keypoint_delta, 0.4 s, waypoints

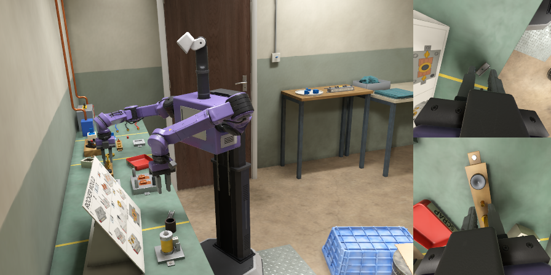R -545 679 1788, 0 100 0, -96 0 -28, 24. L -203 651 1360, 0 100 0, 90 0 44, 28. Base. Camera 755, -1 31 95, 100 4 0

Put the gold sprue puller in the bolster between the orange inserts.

R500530500498500500498500500 L500500500 B500500500
